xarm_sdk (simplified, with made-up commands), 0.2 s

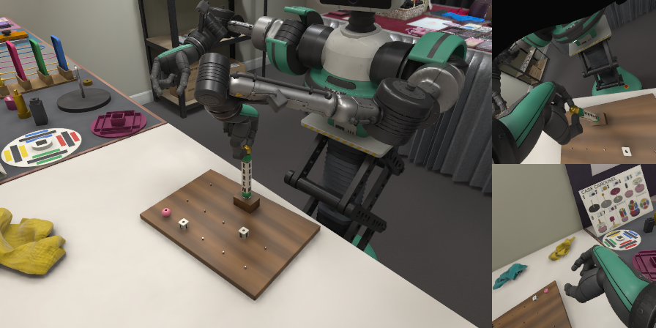R 492 -227 217, 54 61 -57, 75 -66 1, 18, tips 15 24 124, 15 70 125, 7 43 75, -10 40 66, -21 39 60. L 492 24 153, 1 -1 -100, 91 41 0, 6, tips 18 -32 106, 18 -61 108, 6 -45 63, -10 -42 56, -22 -42 51. Camera 932 464 557, -58 -58 -57, -70 71 0
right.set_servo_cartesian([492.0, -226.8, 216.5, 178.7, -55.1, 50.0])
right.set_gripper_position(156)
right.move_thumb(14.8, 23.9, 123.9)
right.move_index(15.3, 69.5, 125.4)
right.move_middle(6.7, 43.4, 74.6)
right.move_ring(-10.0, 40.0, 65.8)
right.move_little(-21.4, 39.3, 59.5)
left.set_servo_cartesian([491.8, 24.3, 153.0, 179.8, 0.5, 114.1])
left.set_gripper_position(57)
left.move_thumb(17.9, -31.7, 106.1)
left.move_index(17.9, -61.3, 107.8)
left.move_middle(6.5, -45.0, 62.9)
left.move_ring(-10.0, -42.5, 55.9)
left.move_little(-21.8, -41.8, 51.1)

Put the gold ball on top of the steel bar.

right.set_servo_cartesian([492.2, -226.7, 216.3, 178.8, -55.1, 50.0])
right.set_gripper_position(160)
right.move_thumb(15.0, 23.9, 124.0)
right.move_index(14.9, 69.1, 125.4)
right.move_middle(6.7, 43.5, 74.7)
right.move_ring(-10.0, 40.1, 65.3)
right.move_little(-20.7, 39.3, 59.7)
left.set_servo_cartesian([491.0, 24.1, 151.5, 180.0, 0.4, 102.8])
left.set_gripper_position(70)
left.move_thumb(17.9, -30.2, 106.0)
left.move_index(17.9, -62.4, 107.9)
left.move_middle(6.5, -44.2, 62.6)
left.move_ring(-10.4, -42.0, 56.4)
left.move_little(-21.1, -40.9, 52.0)
